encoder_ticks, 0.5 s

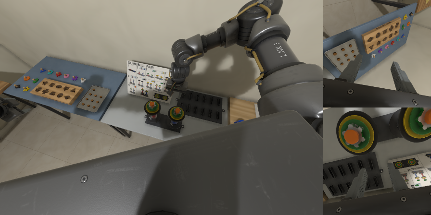R joints 95 25 -117 111 -65 -4 -156, 465 -188 296, 0 -1 -100, 50 86 -1, 44. L joints 87 84 -101 107 -41 -35 44, 535 608 389, 65 29 -71, 56 45 70, 61. Torso joints 926. Base. Head -14 62. Camera 113 -15 856, 46 -11 -88, -24 -97 0
3130,2330,715,3308,1305,2000,274,44,3038,3000,899,3266,1585,1652,2553,61,926,0,0,2048,1891,2752

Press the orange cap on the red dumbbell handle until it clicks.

done
